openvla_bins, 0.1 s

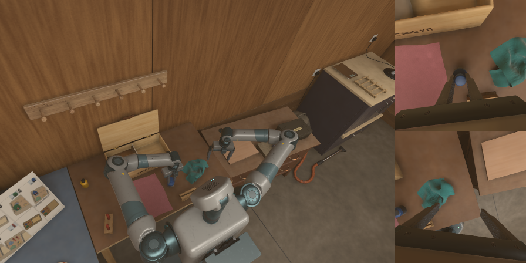R 139 178 1664, -15 62 77, 99 3 16, 128. L -171 316 1626, -15 62 77, 84 -33 42, 32. Base. Camera 1537, 14 -62 -77

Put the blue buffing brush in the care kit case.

128 128 128 128 128 128 255 128 126 126 128 128 128 51 128 128 128
